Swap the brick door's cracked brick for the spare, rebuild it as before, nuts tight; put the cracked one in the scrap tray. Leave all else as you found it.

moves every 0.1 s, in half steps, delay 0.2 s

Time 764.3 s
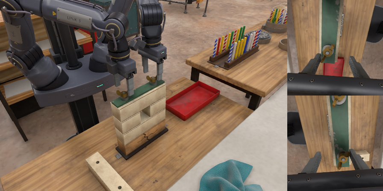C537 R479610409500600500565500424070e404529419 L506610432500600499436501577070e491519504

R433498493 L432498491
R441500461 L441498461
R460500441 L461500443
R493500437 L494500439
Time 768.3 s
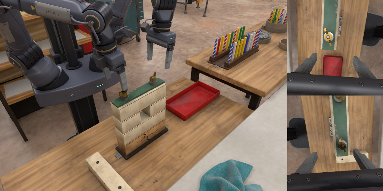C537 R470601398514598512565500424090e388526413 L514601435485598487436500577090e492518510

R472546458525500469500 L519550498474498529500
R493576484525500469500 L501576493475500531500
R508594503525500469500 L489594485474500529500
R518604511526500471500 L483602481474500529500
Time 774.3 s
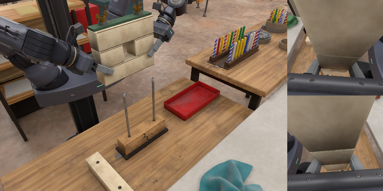C537 R462591414561561551565499424057e356529407 L494591441440562449435501576057e485516524

R473584528 L476584530
R486600513 L489600514
R494610505 L495610509
R496606502 L498608505
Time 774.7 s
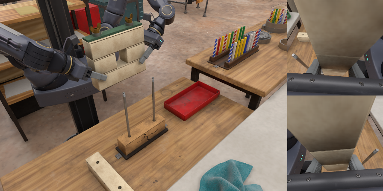C537 R456609421561561551564500424057e354533403 L488608448440562449436500577057e489518523

R495606502 L498606505500500500500
R495608502 L498608505
R494610501 L498610505
R496608500 L497608503
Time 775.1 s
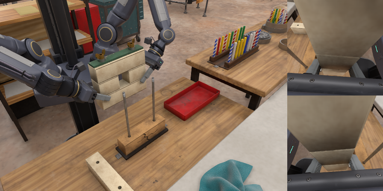C537 R456632421561561551565500424057e359548389 L488632448440562449436500576057e508529517

R496604500 L499602503
R496602502 L498602505
R496590502 L498590505
R496574500 L498574505
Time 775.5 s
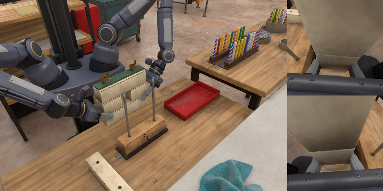C537 R456656421560561551565500424057e364568379 L488656448440562449435500576057e525549513

R496552500 L497552503
R496534500 L497534503
R496520500 L499518503
R498516501500500500533 L498516501500500500533
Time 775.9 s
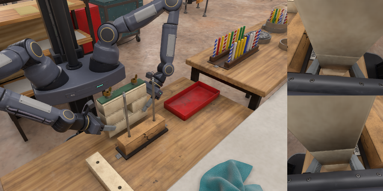C537 R456670421560561551565500424057e365580376 L488670448440562449435500576057e532563512

R498508501 L498508501
hold
hold
hold
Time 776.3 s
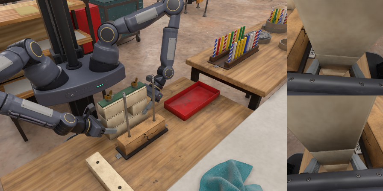C537 R456672422560561551565500424078e366583375 L487672448440562449435500576071e534566511

hold
hold
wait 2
R490490493 L506490508
R480480485e485474505 L516480515
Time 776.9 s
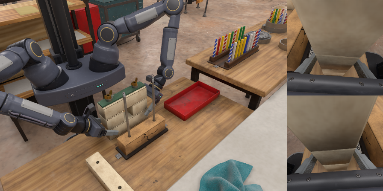C537 R456672421560561551565500424090e366583375 L487672448440562449435500576090e533566511

R463464471 L531466530
R454454462500502500500 L543456537e475444513
R458456455499510498500 L551452530498500501500e475448509
R471466456501518497500 L552456507497502503500e484466503
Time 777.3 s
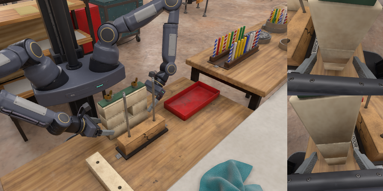C537 R450666416560561551564500423090e359575377 L494666453440562449435500576090e530558514

R485478456501528497500 L556468473494502507500e500496489
R496486458500536496500 L558478439492500510500e512520473
R504494461500540496500 L555484418490500511500
R507496462500540496500 L553484413490500511500
